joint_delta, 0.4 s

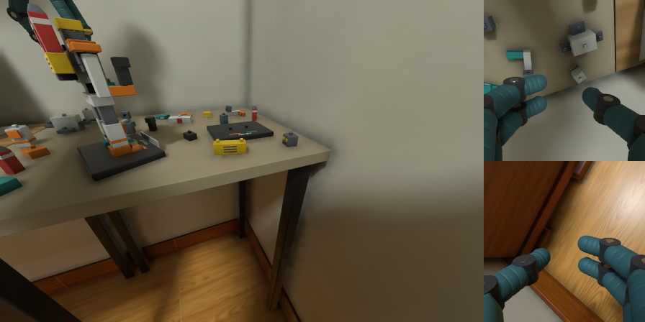R joints 41 -12 146 44 86 23 88, -127 -243 275, -62 -1 -78, 52 74 -42, 25, tips 0 -22 145, 12 21 147, -12 21 147. L joints 141 76 -111 86 -81 80 125, 608 352 957, 18 21 -96, -3 98 21, 33, tips 0 26 146, 12 -24 146, -12 -24 146. Torso joints 370. Base. Head -3 29. Camera 184 -4 918, 87 -4 -49, -4 -100 0

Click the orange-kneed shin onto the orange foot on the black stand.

R502500502503502499496501t500501500i500500500m500500500 L426454481361482417813499t500500500i500500500m500500500 B500500500
